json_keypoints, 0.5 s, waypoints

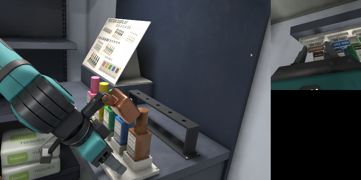R 692 -266 840, 62 26 -74, -39 92 0, 60. Camera 650 -708 1165, 17 94 -31, 99 -15 9
{"arm": {"points": [618.4, -297.8, 929.3, 707.8, -303.1, 840.1, 676.9, -229.6, 840.4]}}

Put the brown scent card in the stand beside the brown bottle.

{"arm": {"points": [600.4, -305.6, 1009.5, 689.8, -310.8, 920.3, 658.9, -237.3, 920.6]}}
